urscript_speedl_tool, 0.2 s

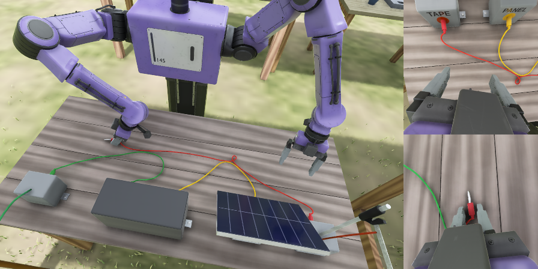R -314 753 521, -55 84 1, 2 0 100, 30. L 376 643 358, -14 94 -32, -92 0 40, 94. Base. Camera 772, 5 80 60, 100 -6 0

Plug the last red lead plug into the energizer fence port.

speedl(in_tool([-0.001, -0.001, 0.001, 0.00, 0.00, 0.00]), a=5) # right
rq_move(255) # right
speedl(in_tool([0.000, 0.000, 0.000, 0.00, 0.00, 0.00]), a=5) # left
rq_move(0) # left
set_base([0.000, 0.000, 0.00])
